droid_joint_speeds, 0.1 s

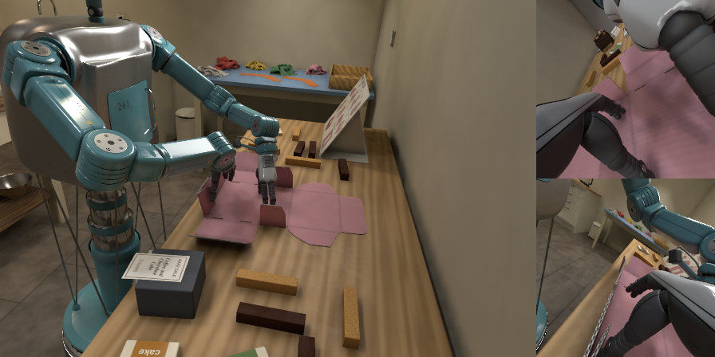R joints 69 30 -86 94 97 -47 -34, 401 -3 48, -16 12 -98, 5 99 11, 96, tips 15 -12 123, 21 106 124, 4 106 126. L joints 55 15 -59 73 61 -58 -24, 536 10 17, 1 0 -100, -41 91 -1, 96, tips 16 12 123, 21 -106 124, 4 -105 126. Torso joints 322. Base. Camera 728 -913 576, -17 87 -46, 97 22 5

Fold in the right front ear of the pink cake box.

[0.02, 0.02, -0.02, 0.06, -0.05, 0.04, 0.10, 0.00, 0.000, 0.000, 0.000, 0.000, 0.000, 0.000, 0.000, 0.000, 0.000, 0.02, 0.01, 0.01, 0.02, 0.00, -0.02, 0.01, 0.00, 0.000, 0.000, 0.000, 0.000, 0.000, 0.000, 0.000, 0.000, 0.000, -0.010, 0.000, 0.000, 0.00]
